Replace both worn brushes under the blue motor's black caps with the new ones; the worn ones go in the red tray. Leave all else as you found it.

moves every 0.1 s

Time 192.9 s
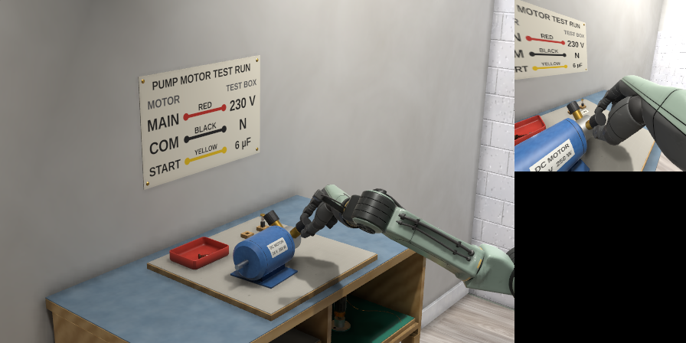C517 R528653644443571542524465591012t513534648i526576650m508553590r487548581e636658589

Rt499496500i502504500
Rt500497500i500503500
Rt503498500i497503500
Rt506498500i495502500
Rt506499500i494501500
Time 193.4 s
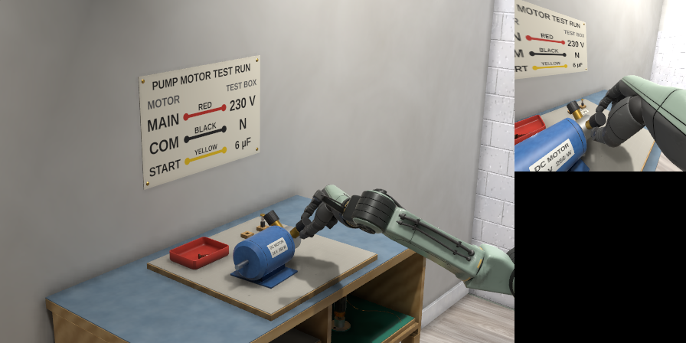C517 R528654644443571542523465591018t517530648i523581650m508553590r487548581e636658589

Rt504503499i497497499
Rt503511498i500489497
Rt502518497i502482496
Rt498518496i502482495
hold
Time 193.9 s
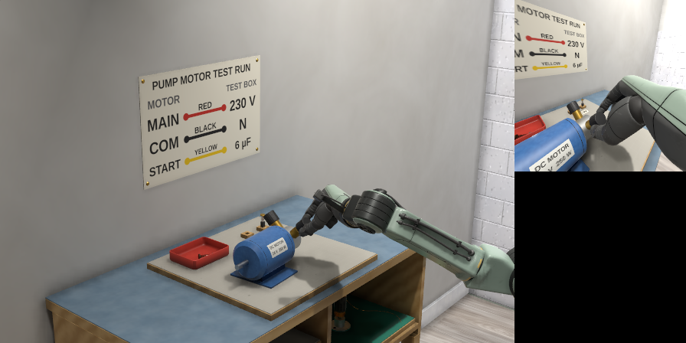C517 R528653644443571542523465591011t518535648i521576649m508553590r487548581e636658589

hold
Ri503483495
hold
Rt500517495
hold
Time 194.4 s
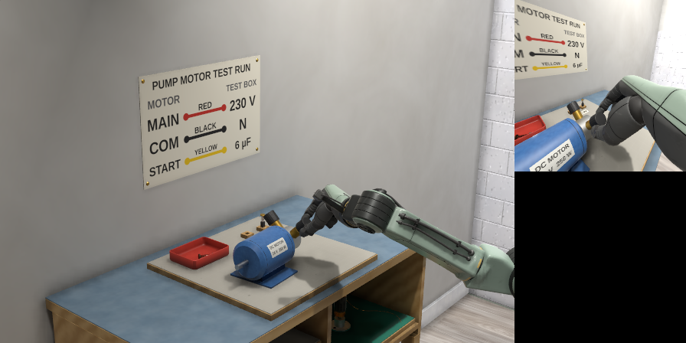C517 R528653644443571542524465591011t516535648i522576649m508553590r487548581e636658589

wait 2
Rt505517496i502484495
Rt503511498i501490497
Rt502500499i501500499
Rt500495500i501505500
Ri500504500
Rt501497500i499503500
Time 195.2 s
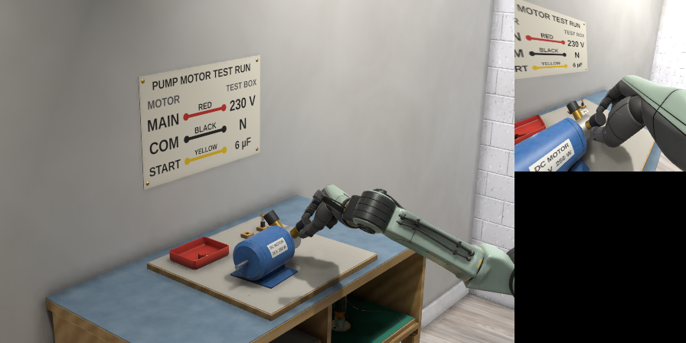C517 R528654644443571542523465591018t517530648i523580649m508553590r487548581e636658589

Ri498501500
Rt502500500
Rt499500500i501500500
Rt501500500i499501500m500499500
Ri498501501r500500499
Rt502499501i498503501m500499499
Rt500503500i499499500
R500499499t500504500i500494500
R501498499t500505500
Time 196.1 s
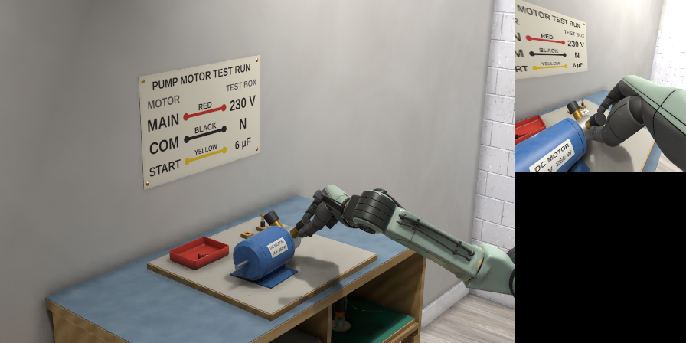C517 R528653644443571542523465591016t519532648i520581650m508552589r487548580e636658589

Rt500504500i501495500
Rt500499500i500498500
Rt501504499i501494499m500500499r500501499
Rt501510498i501489497m500500496r500500497
Rt501513497i502487496r500500496
R500500500506492495500m500500496
